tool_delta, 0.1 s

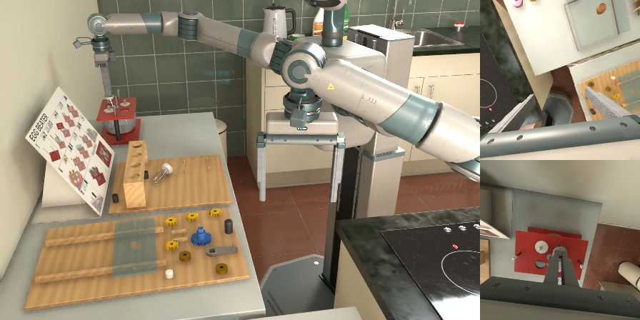R -520 577 1720, 0 100 1, -16 -1 99, 7. L 109 479 787, 0 100 0, -100 0 5, 128. Base. Camera 743, -1 46 89, 100 1 0

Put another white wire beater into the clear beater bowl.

R500500530500500500493 L500500500 B500500500
